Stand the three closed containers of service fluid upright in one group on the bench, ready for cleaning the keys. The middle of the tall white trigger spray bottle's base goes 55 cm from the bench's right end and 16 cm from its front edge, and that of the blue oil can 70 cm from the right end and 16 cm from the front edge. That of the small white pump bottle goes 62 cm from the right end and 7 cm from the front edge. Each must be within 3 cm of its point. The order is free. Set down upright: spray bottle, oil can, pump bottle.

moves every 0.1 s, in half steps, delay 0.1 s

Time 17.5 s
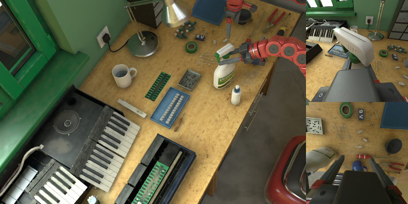C560 R549840529500600500553500585080e596766513 L529837485412546513514499599030e624826446

L503506497500500500516
hold
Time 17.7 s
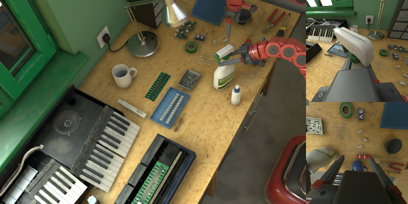C560 R549840529500600500553500585080e596766513 L529838485412546513514500599030e624827445

hold
hold
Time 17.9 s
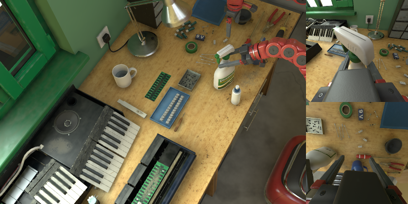C560 R549840529500600500553500585080e596766513 L529839485412546513514500599046e624827445

hold
hold
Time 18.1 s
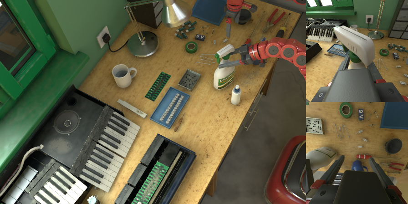C560 R549840529500600500553500585080e596766513 L529839485412546513514500599046e624827445

hold
hold
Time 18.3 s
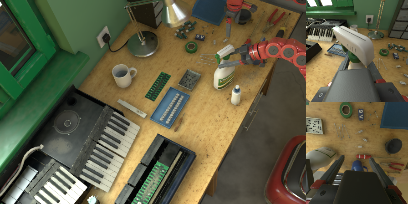C560 R549840529500600500553500585080e596766513 L529839485412546513514500599046e624827445

hold
hold
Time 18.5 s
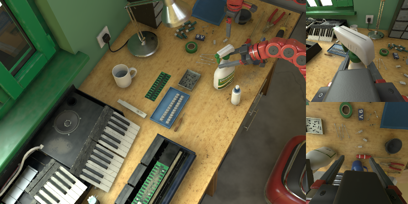C560 R549840529500600500553500585080e596766513 L529839485412546513514500599046e624827445

hold
hold
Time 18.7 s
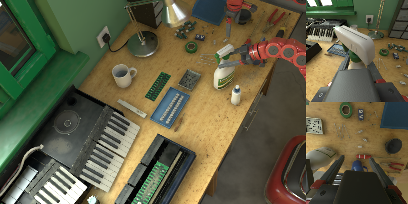C560 R549840529500600500553500585080e596766513 L529839485412546513514500599046e624827445

hold
hold
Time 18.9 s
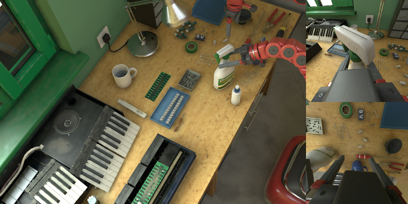C560 R549840529500600500553500585080e596766513 L529839485412546513514500599046e624827445

hold
L519486493
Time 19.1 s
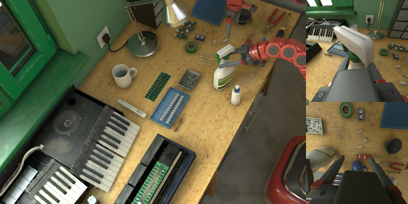C560 R549840529500600500553500585080e596766513 L529839485412546513514500599046e624827445

L539476490
L562464489
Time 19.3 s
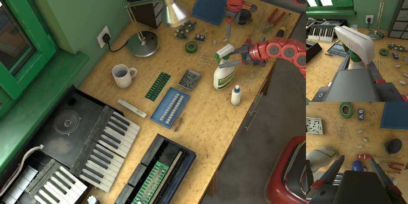C560 R549840529500600500553500585080e596766513 L531838485412546513514500599046e624827445

L573462491
L584462504501502502500e566480495
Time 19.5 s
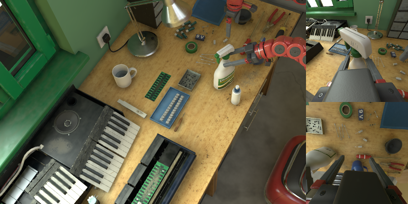C560 R549840529500600500553500585080e596766513 L536835484412547513515499599046e628826445

L592464520501506504500
L605468539504510505500
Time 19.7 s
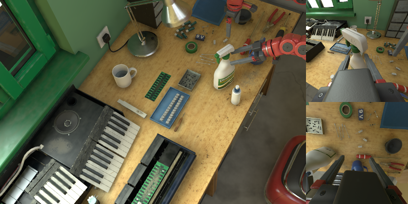C560 R549840529500600500553500585080e596766513 L543832484412546514515499599046e634824444

L611472550505514507471
L616484556505516507500
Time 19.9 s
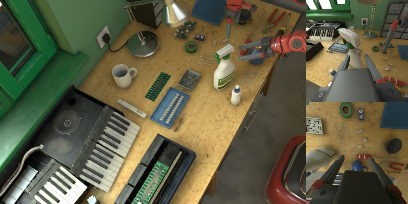C560 R549840529500600500553500585080e596766513 L553830488412545518519498598046e640823443

L614500559503518508500
L611522562502518506500
